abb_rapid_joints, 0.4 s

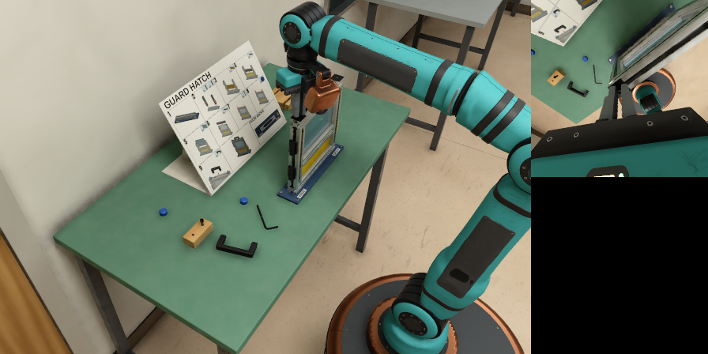R joints 4 -14 100 0 94 -160, 505 -29 288, 0 0 -100, -41 -91 0, 8. Camera 17 824 977, 41 -60 -68, -82 -57 0
MoveAbsJ [3.8,-14.0,99.9,0.0,94.0,-159.5], vmax, fine, tool0;
g_MoveTo 8.3;

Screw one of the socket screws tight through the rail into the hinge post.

MoveAbsJ [3.8,-14.0,100.2,0.0,93.7,-125.0], vmax, fine, tool0;
g_MoveTo 0.0;
